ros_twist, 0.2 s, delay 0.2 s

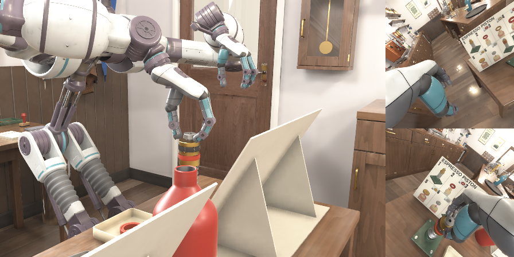R 678 -250 210, 0 0 -100, 98 21 0, 36, tips 20 30 153, 34 87 156, 10 85 154. L 584 169 299, 0 0 -100, -100 1 0, 60, tips 21 -18 154, 30 -98 155, 6 -98 154. Base. Camera 1177 -997 408, -53 82 -20, 84 55 1

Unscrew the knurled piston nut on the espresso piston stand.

right_twist: {linear: {x: 0.001, y: 0.000, z: -0.001}, angular: {x: -0.01, y: 0.03, z: -1.84}}
right_gripper: {position: 0.037}
right_thumb: {thumb_x: 0.000, thumb_y: 0.000, thumb_z: 0.000}
right_index: {index_x: 0.000, index_y: -0.006, index_z: -0.004}
right_middle: {middle_x: -0.005, middle_y: -0.002, middle_z: -0.001}
left_twist: {linear: {x: 0.000, y: 0.000, z: 0.000}, angular: {x: 0.00, y: 0.00, z: 0.00}}
left_gripper: {position: 0.060}
left_thumb: {thumb_x: 0.000, thumb_y: 0.000, thumb_z: 0.000}
left_index: {index_x: 0.000, index_y: 0.000, index_z: 0.000}
left_middle: {middle_x: 0.000, middle_y: 0.000, middle_z: 0.000}
cmd_vel: {linear: {x: 0.000, y: 0.000}, angular: {z: 0.00}}
